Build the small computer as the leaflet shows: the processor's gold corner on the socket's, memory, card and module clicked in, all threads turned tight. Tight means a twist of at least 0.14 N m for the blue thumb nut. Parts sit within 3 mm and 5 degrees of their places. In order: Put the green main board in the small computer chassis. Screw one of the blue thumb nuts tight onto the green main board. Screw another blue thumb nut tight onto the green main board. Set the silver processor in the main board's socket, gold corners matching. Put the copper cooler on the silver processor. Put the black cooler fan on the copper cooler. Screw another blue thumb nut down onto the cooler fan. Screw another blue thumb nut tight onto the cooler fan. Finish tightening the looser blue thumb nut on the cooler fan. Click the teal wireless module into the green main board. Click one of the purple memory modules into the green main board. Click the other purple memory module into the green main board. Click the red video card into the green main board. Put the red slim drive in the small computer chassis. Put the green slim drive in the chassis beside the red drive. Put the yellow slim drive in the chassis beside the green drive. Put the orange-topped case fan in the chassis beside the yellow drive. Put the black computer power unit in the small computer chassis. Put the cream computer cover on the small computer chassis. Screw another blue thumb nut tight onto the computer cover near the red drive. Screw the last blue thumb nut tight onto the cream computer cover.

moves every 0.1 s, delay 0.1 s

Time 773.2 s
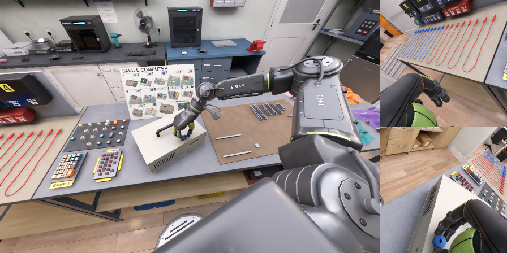C548 R493612335500600499409500458013t514530624i524558626m506558625r490543556l478542551e580538328 L357585243500600500589500455040t515480624i523426626m506426625r490460566l479461560e385559158 E472548

R501499499501498500500t501504499i499497499m500498499
R501499499500490500500t500499500i500501500m500501500
R502499499500480500500t500497500i500503500m500503500
R502499499500470501500t500495500i500505500m500505500
R501499500500464501500t501494500i500510500m500510500r500498503l500499501
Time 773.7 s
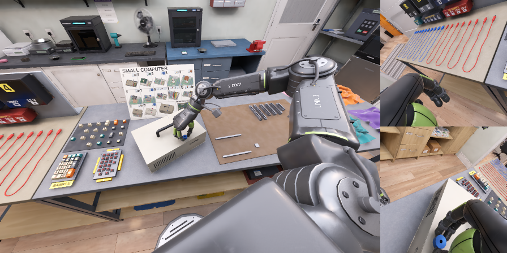C548 R493612335501600499420500440018t514527625i524561626m506560625r490543556l478542551e575540330 L357585243500600500589500455040t515480624i523426626m506426625r490460566l479461560e385559159 E472548

R500499500500461500500t501499500i500507500m500509500r500497504l501498505
R501499500500462500500m500505500r500498506l500499504
R501499499500466500500m501500500l500499503
R501499499500473500500l500500502e475497505
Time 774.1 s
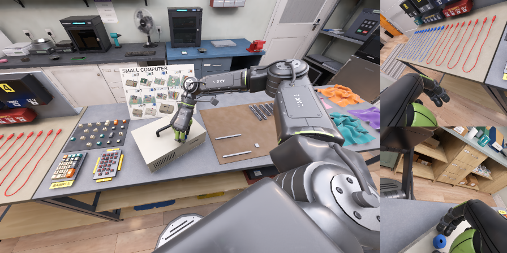C548 R493612335500600499466499406029t515525625i524568626m506569625r490540561l478540555e562542335 L357585243500600500589500455040t515480624i523426626m506426625r490460566l479461560e385559159 E472548

R501498499500485500500t500501500r500500502
Rr500500502l501500502
Rr500500502
R502500500r500500502l500500502
